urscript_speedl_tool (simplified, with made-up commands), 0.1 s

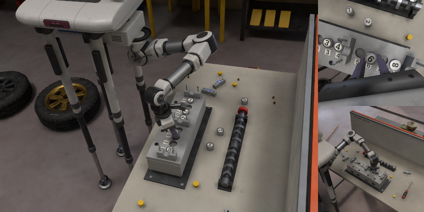R -45 1024 942, 27 96 6, 18 1 -98, 33. Base. Camera 1997, -7 68 73, 99 11 0

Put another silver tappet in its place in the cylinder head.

speedl(in_tool([-0.005, 0.001, 0.022, 0.00, 0.00, 0.00]), a=5)
rq_move(204)
set_base([0.000, 0.000, 0.00])
